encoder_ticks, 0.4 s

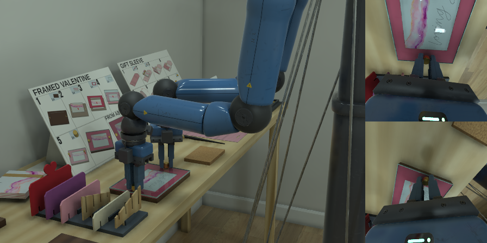R joints -32 5 87 0 -92 -84, 410 -11 835, 1 0 -100, -90 -44 -1, 17. L joints -7 0 94 0 -93 84, 431 172 835, 0 0 -100, -97 23 0, 17. Torso joints 777. Base. Camera -93 1279 1371, 32 -91 -28, -94 -33 0
1684,2106,3040,2044,1001,1093,17,1967,2043,3113,2048,989,3001,17,777,0,0,2048

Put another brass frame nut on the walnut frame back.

1687,2107,3038,2048,1000,1675,10,1967,2043,3112,2049,989,2417,11,777,0,0,2048
